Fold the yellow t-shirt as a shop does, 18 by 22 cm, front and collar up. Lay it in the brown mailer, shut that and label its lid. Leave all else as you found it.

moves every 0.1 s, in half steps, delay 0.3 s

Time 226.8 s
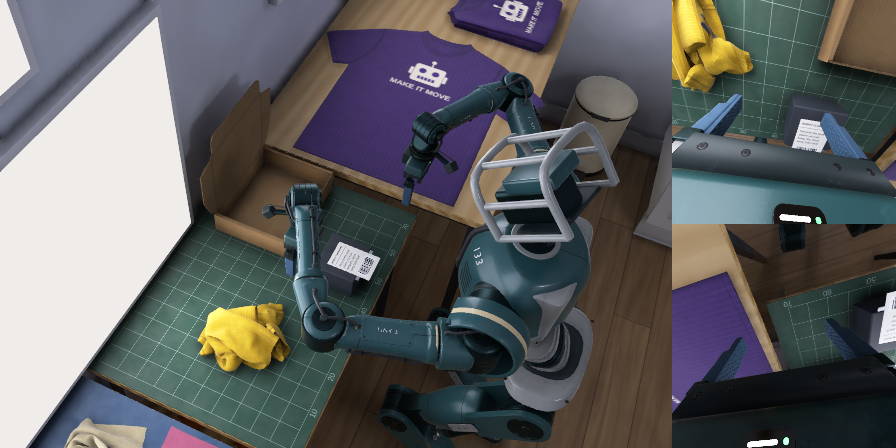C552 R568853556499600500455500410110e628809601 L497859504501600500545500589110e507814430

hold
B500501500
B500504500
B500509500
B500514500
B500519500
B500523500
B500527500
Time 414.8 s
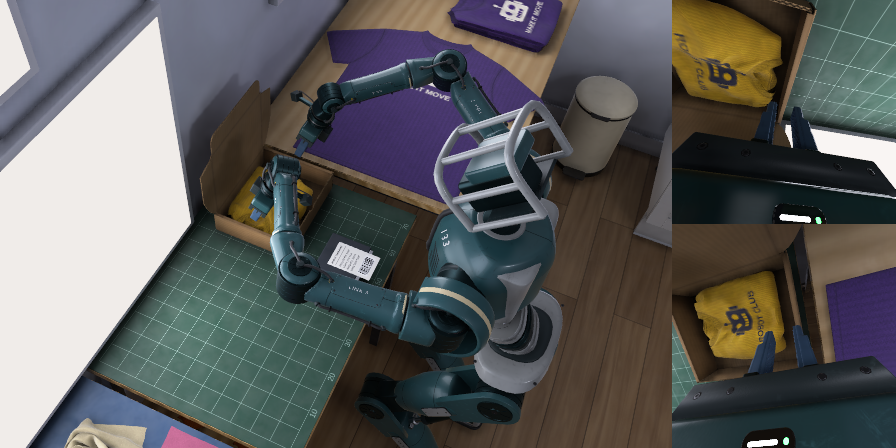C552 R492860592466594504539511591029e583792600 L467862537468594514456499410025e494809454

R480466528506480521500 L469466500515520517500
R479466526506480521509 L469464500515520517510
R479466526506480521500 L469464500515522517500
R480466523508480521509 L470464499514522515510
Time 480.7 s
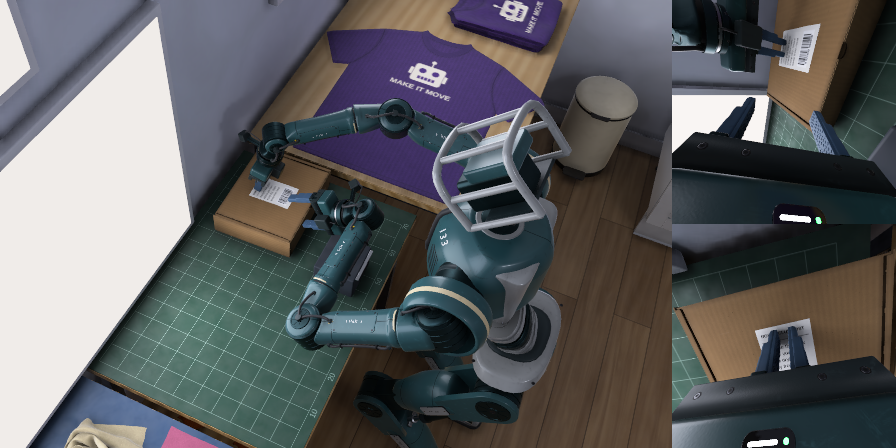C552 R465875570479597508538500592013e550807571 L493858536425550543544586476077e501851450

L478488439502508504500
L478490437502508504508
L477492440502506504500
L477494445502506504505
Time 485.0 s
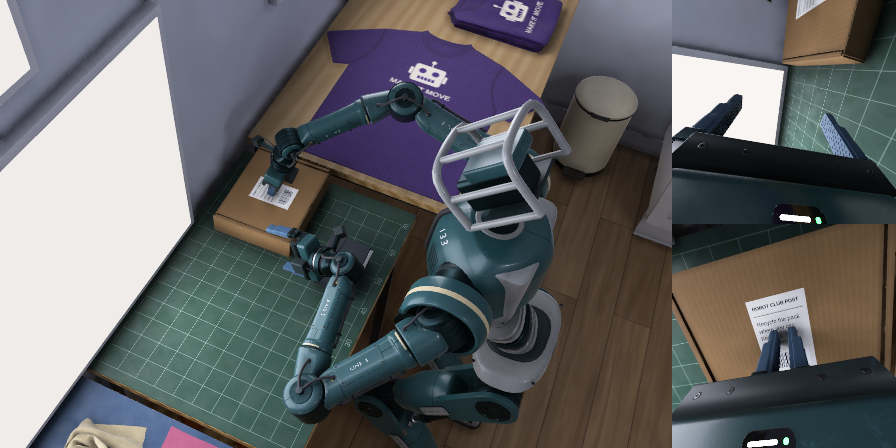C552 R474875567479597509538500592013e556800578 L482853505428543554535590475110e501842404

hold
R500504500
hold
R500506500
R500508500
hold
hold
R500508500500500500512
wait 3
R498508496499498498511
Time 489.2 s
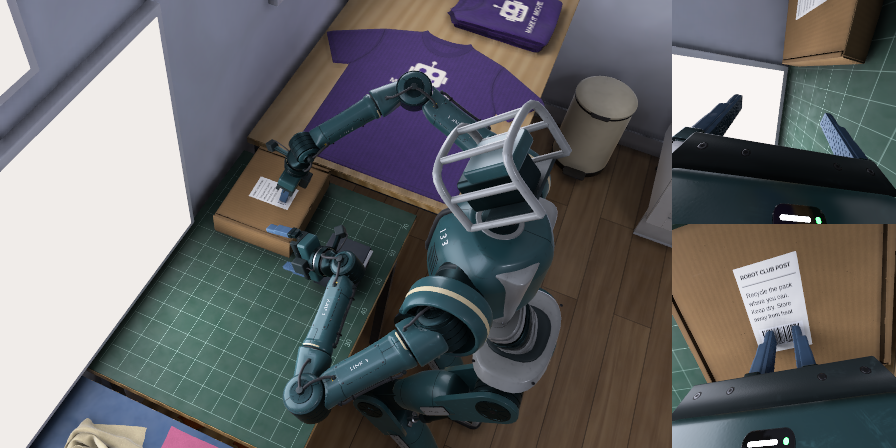C552 R483876563479597508538500592024e560794582 L482853505428543554535590475110e501843404

R498508496
R498508496502498499511
hold
hold
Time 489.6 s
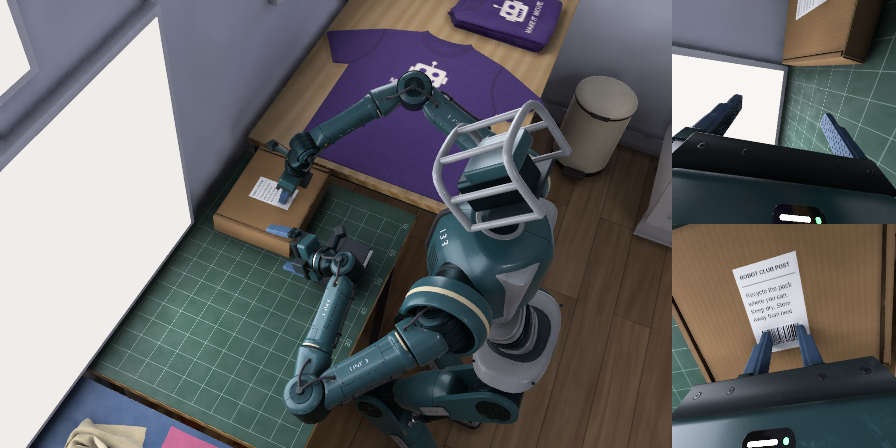C552 R483876563479597508539500592035e561794582 L482853505428543554535590475110e501843404

hold
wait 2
R499498498
R496488500
R485482505500500500500
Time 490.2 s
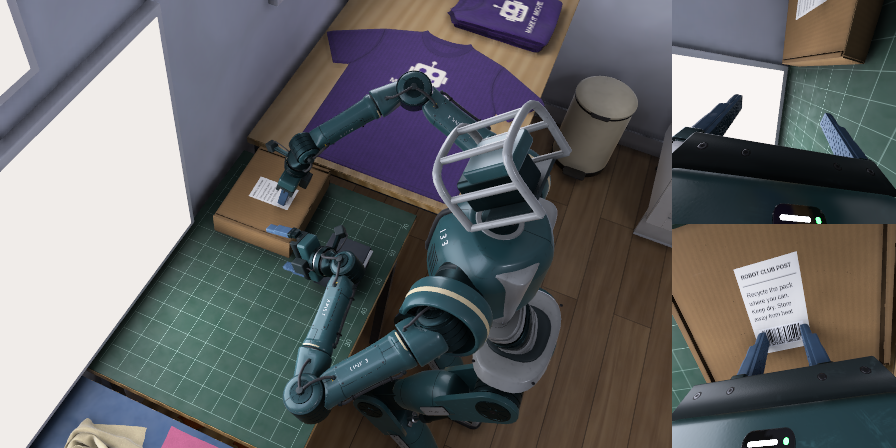C552 R483876563479597509538500593045e560794582 L482853505428543554535590475110e501843404

R474480511
R459488516
R448492522
R443500524
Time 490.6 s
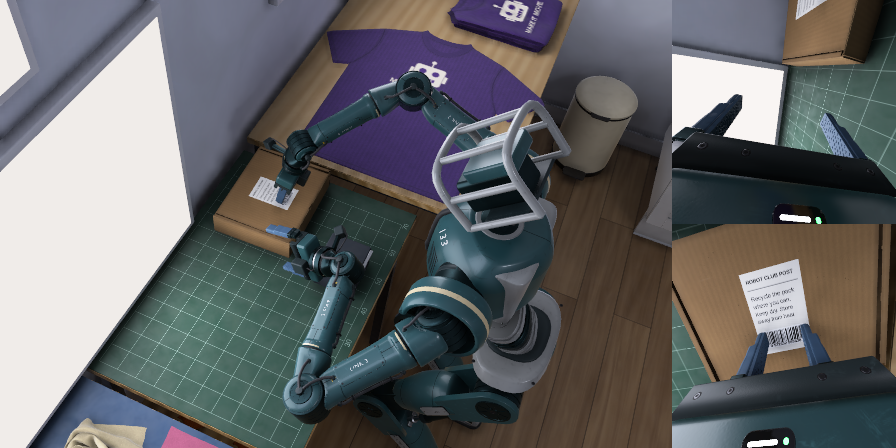C552 R481873564479597509538500593046e560794582 L482853505428543554535590475110e501843404

R443502524
R454508519
R468510512
R483512506
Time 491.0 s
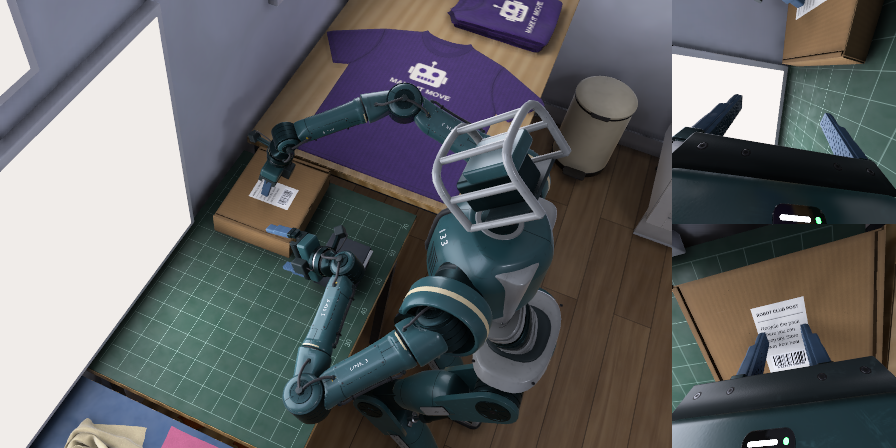C552 R471872568479598508538500593046e555799577 L482853505428543554535590475110e501843404

R493512504
R498514501
R499512503
R500508500
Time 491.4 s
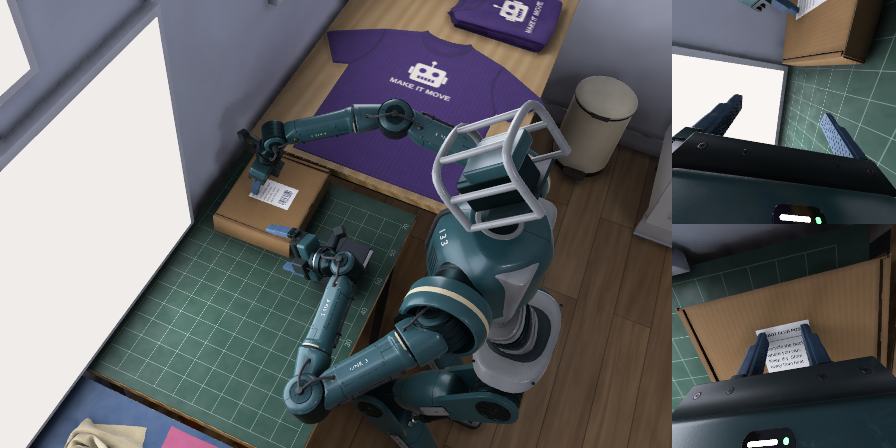C552 R465874571479598508538500593046e550807570 L482853505428543554535590475110e501843404

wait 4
R500504500
R500498500502500499503
R500490500502500499503
R502480499
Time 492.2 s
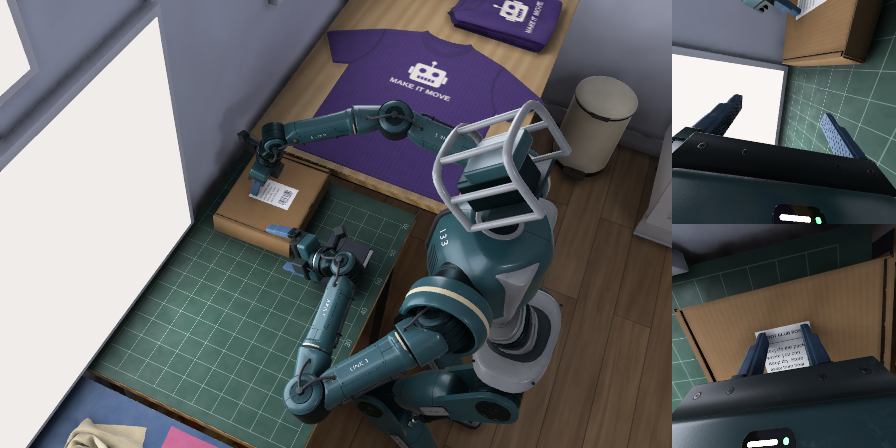C552 R465875571479597508538501593046e550807570 L482853505428543554535590475110e501843404

R504472500
R506468499500502500509
R511466499
R519464497500500500511
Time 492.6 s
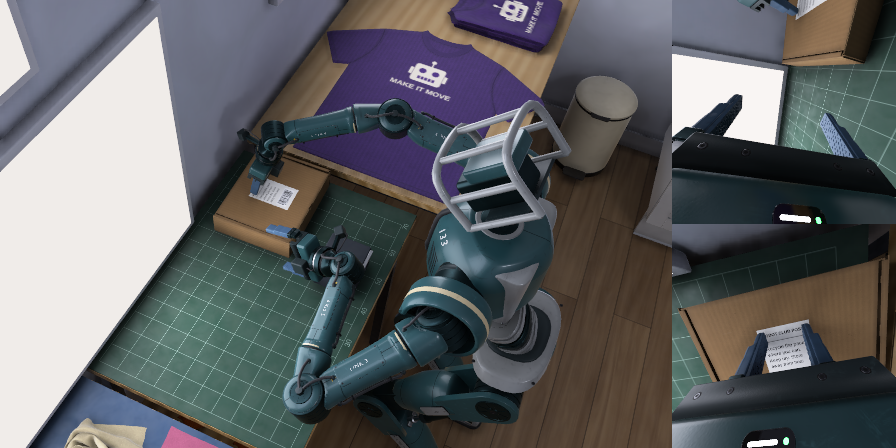C552 R465873570479597509538500593049e550806570 L482853505428543554535590475110e501843404

R533462499
R547462501498500501511
R557464503
R564466503499500498511e549448540
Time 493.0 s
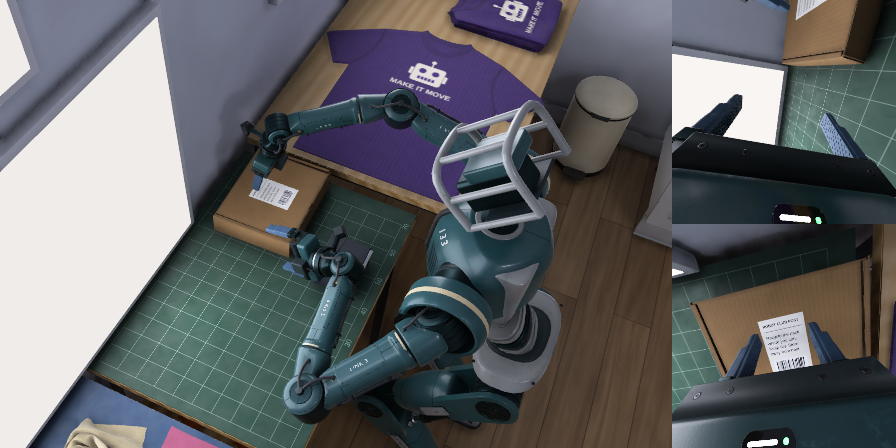C552 R468865570479597509538500592068e552801573 L482853505428543554535590475110e501843404

R566470503e549452536
R565472501499500498506e551458535
R563478500e549466531
R561480501499500498504
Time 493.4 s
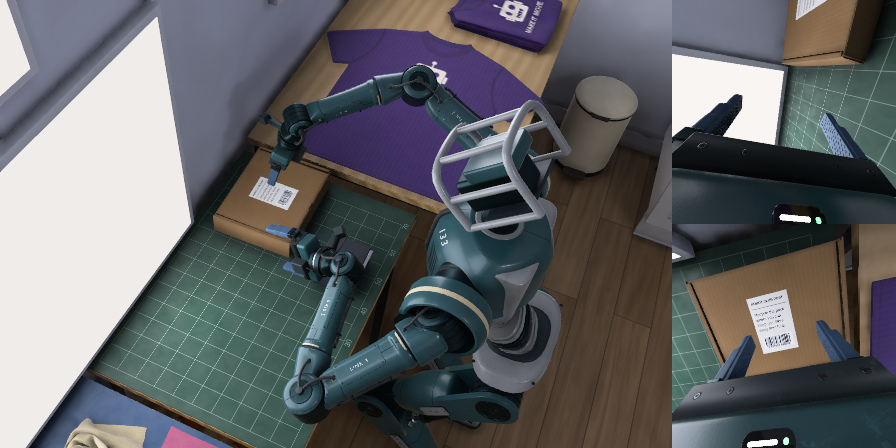C552 R480858571479597509538500592088e562790582 L482853505428543554535590475110e501843404

R561482501
R561480501499500498504
R563482500
R564484502499500498503
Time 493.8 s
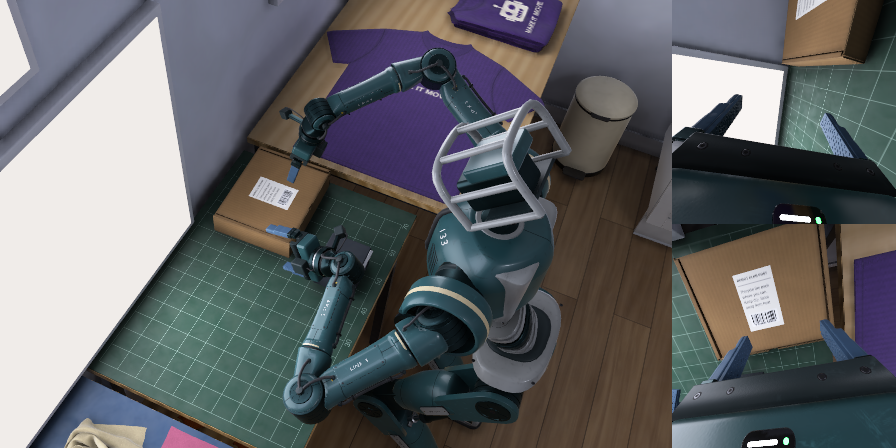C552 R493853571479597509538500593096e573782589 L482853505428543554535590475110e501843404

R565486501
R565486501500500500504
R563490500
R560492499
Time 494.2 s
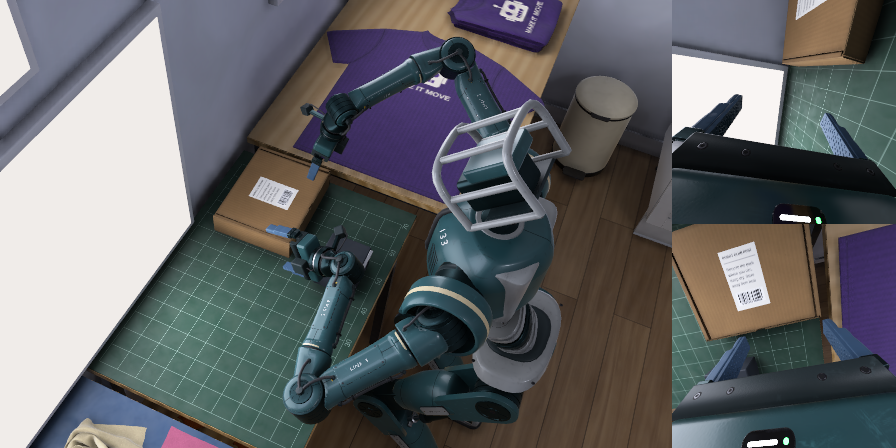C552 R507849571479597509538500593103e584778594 L482853505428543554535590475110e501842404

R551494499
R542496499499500498503
R533498499
R524500499
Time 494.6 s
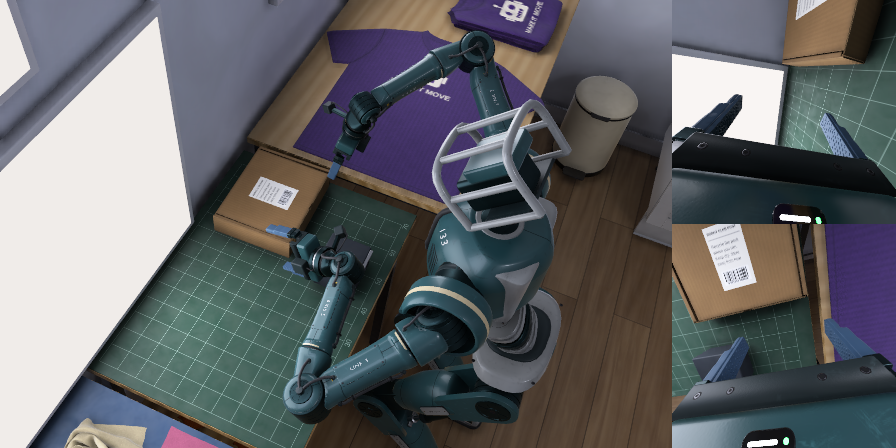C552 R520847571479597509538500593107e595776599 L482853505428543554535590475110e501842404

R513500500
hold
hold
hold
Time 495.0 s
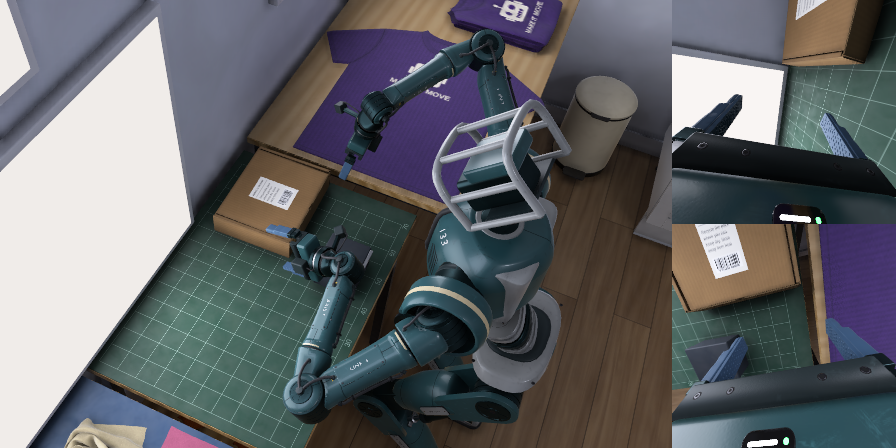C552 R526847571479597509538500593110e602776601 L482853505428543554535590475110e501842404

hold
hold
hold
hold
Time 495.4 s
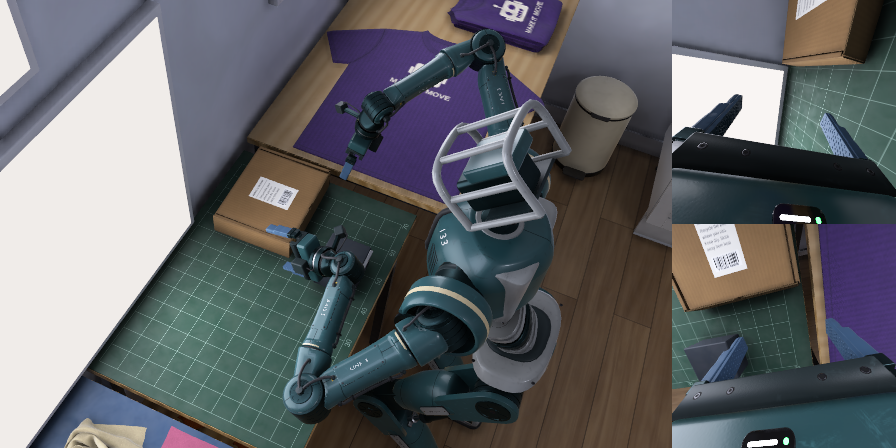C552 R526847571479597509538500593110e602777601 L482853505428543554535590475110e501842404

hold
hold
hold
hold
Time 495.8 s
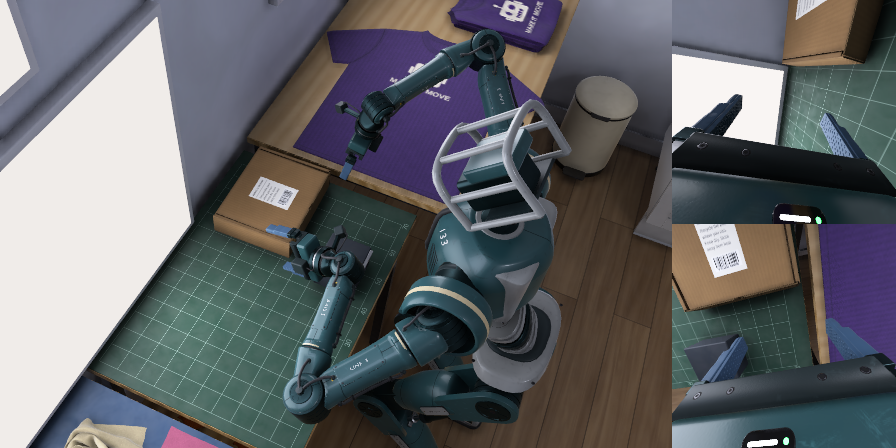C552 R526847571479597509538500593110e602777601 L482853505428543554535590475110e501842404

done
